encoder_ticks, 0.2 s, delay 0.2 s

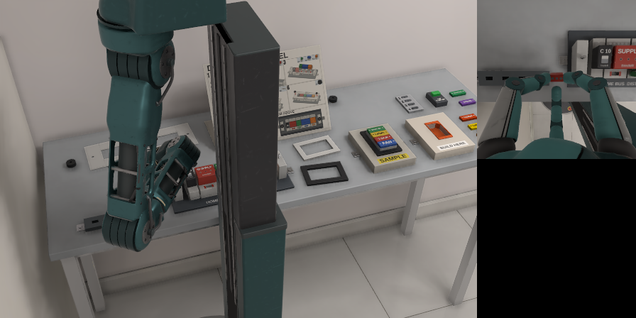R joints 127 -31 126 54 -84 75, 72 -224 102, -1 -41 -91, -87 46 -20, 20, tips 0 -19 152, 18 10 152, -13 7 150. Torso joints 834. Base. Camera 180 967 1159, -21 -74 -64, -96 29 -2
3493,1700,3484,2668,1090,2901,20,0,-19,152,18,10,152,-13,7,150,834,0,0,2048

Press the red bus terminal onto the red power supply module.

3481,1696,3485,2665,1101,2906,5,0,-15,151,13,7,150,-12,7,150,834,-98,0,2046
